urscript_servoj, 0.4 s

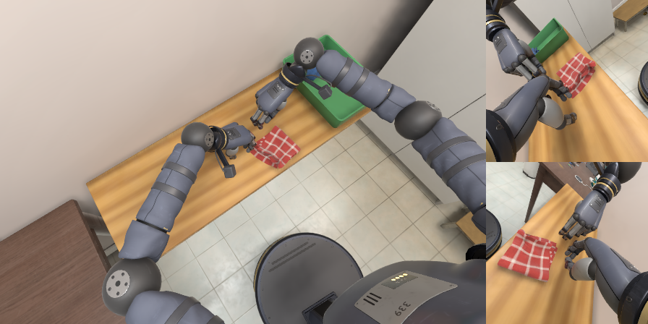R joints 67 19 -55 62 90 -83 -61, 608 -64 78, 0 0 -100, -8 100 0, 8, tips 19 63 113, 21 87 125, 4 85 125, -10 43 56, -22 42 51. L joints 77 34 -86 83 104 -56 -42, 563 66 53, 0 0 -100, -12 99 0, 34, tips 15 -23 124, 24 -71 125, 7 -71 125, -10 -40 66, -21 -39 60. Torso joints 640. Base. Camera 303 191 751, 31 -16 -94, -48 -88 -1
servoj([1.1610, 0.3382, -0.9642, 1.0901, 1.5682, -1.4454, -1.0577]) # right
rq_move(234) # right
set_thumb([0.019, 0.063, 0.113]) # right
set_index([0.021, 0.087, 0.125]) # right
set_middle([0.004, 0.085, 0.125]) # right
set_ring([-0.010, 0.043, 0.056]) # right
set_little([-0.022, 0.042, 0.051]) # right
servoj([1.3399, 0.5861, -1.4953, 1.4406, 1.8072, -0.9847, -0.7410]) # left
rq_move(166) # left
set_thumb([0.015, -0.023, 0.124]) # left
set_index([0.024, -0.071, 0.125]) # left
set_middle([0.007, -0.071, 0.125]) # left
set_ring([-0.010, -0.040, 0.066]) # left
set_little([-0.021, -0.039, 0.060]) # left
set_torso([0.640])
set_base([0.000, 0.000, 0.0000])

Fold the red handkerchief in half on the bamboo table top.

servoj([1.0695, 0.3670, -0.9833, 1.3042, 1.5473, -1.4260, -0.9896]) # right
rq_move(153) # right
set_thumb([0.015, 0.020, 0.125]) # right
set_index([0.024, 0.074, 0.125]) # right
set_middle([0.006, 0.074, 0.125]) # right
set_ring([-0.010, 0.041, 0.063]) # right
set_little([-0.021, 0.040, 0.057]) # right
servoj([1.3206, 0.7423, -1.4752, 1.5936, 1.8044, -0.9932, -0.7418]) # left
rq_move(199) # left
set_thumb([0.015, -0.029, 0.124]) # left
set_index([0.024, -0.065, 0.125]) # left
set_middle([0.007, -0.064, 0.125]) # left
set_ring([-0.010, -0.041, 0.066]) # left
set_base([0.000, 0.000, -0.0003])
